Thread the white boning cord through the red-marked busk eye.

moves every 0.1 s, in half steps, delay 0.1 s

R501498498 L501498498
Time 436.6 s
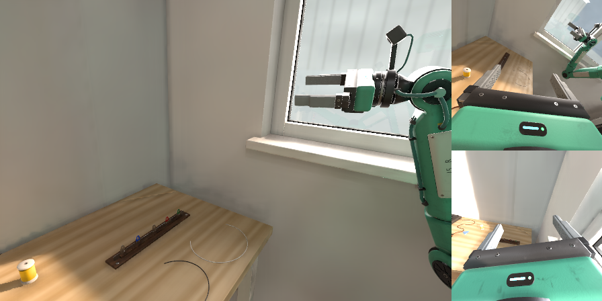C518 R540504378412508546542467585110e627583341 L424544295553515583582465454110e458574192

R500500500498500500500
R493510506492500500500
R481530513477500498500
R467552523462500495500
R454574530449502493500
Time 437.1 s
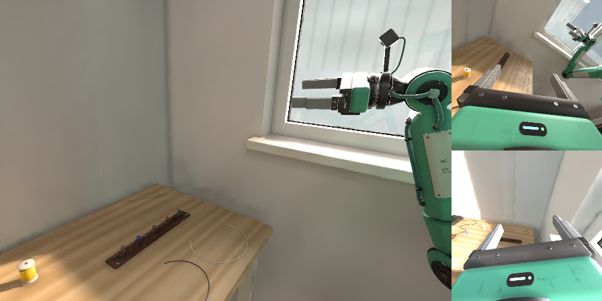C518 R538507380412512546541473587110e626583341 L424544295553515583582465454110e458574192

R444596533435506490500e477494514
R440616530426512486500e473492517
R436636525418518480500e468492521
R437650514414524472500e462490522
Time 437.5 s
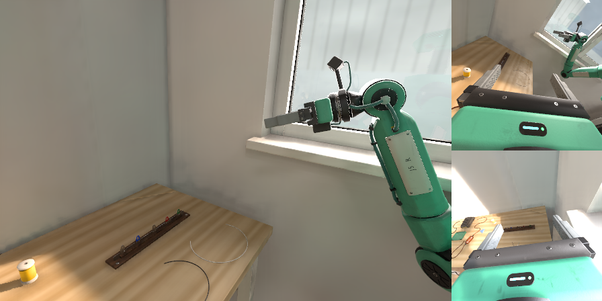C518 R524531387417542536546517587110e619582344 L424544295553515583582465454110e458574192

R445658504419530465500e460488521
R457660494424538460500e460488521
R470656487431544456500e460488521
R485648481440550451500e462486520
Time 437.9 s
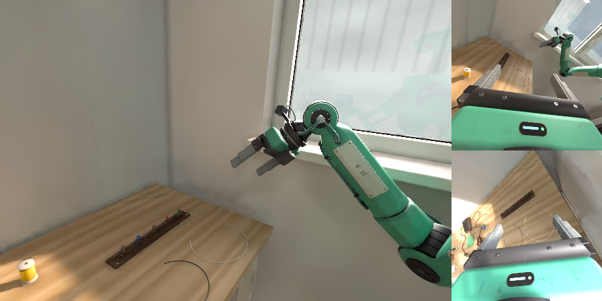C518 R513565387440578518573543553110e611580348 L424544295553515583582465454110e458574192

R501632479452550450500e463486518
R511612479465548451500e467486515
R518592483476544455500e469488514
R521574486483538459500e472488511
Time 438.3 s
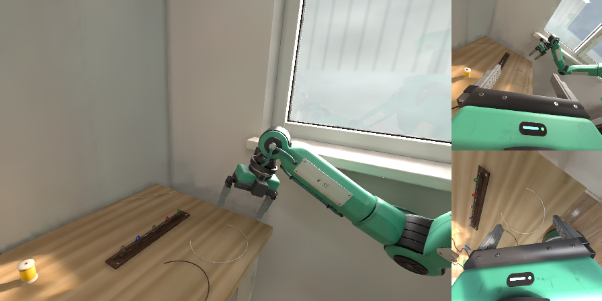C518 R513593383477597504597522511110e605578351 L424544295553515583582465454110e458574192

R520554489490530468500e478492510
R516534492494522477500e483494506
R511518495499512488500e490496502
R505504497499504496500
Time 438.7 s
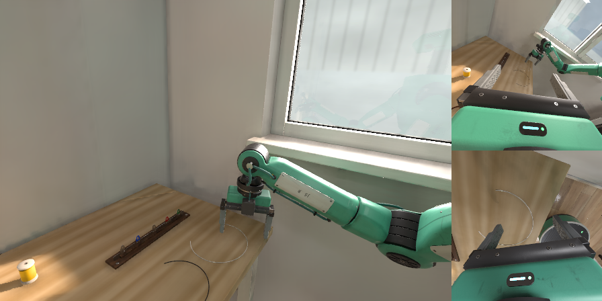C518 R517603382499600500599501490110e602576352 L424544295553515583582465454110e458574192

hold
R500498498500500500500
R500498498
R501498498500500500460
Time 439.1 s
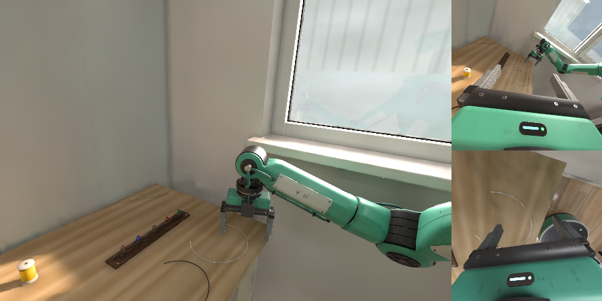C518 R517604381500600500599500489110e602576352 L424544295553515583582465454110e458574192

R505498497500500500460e503496505
R507500494500500502460e511492510
R507502494500500502460e513490511
R507504494502500500460e511490510
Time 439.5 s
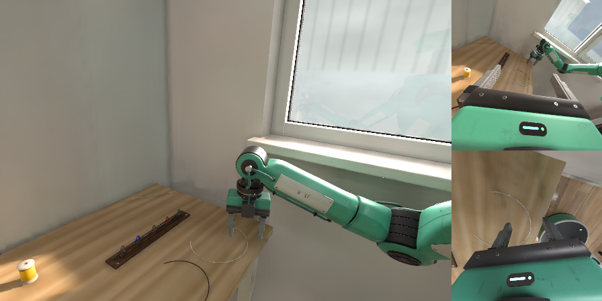C518 R518604381500600500599500489050e604575354 L424544295554515583582465454110e458574192

R507504494502502500479e511488510
R507504494500502500500e511488510
R505506495e508490508
R505506495e508490508
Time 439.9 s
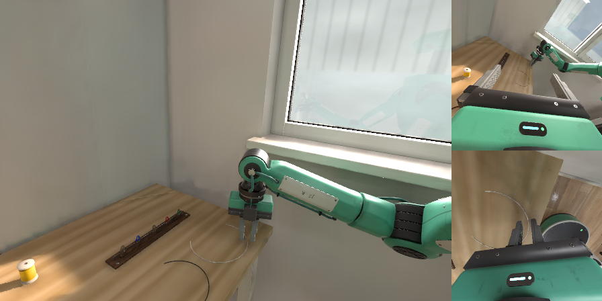C518 R519606380500600500599500488019e607573356 L424544295553515583582465454110e458574192

R505506495e506488509
R503506497e506488509
R501506498e502488510
R501504498e502490510
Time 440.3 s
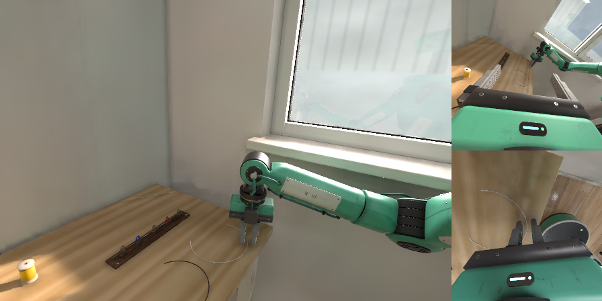C518 R520608380500600500599500488019e609570358 L424544295553515583582465454110e458574192

R500504498
R500502500
R501504498
R501504498
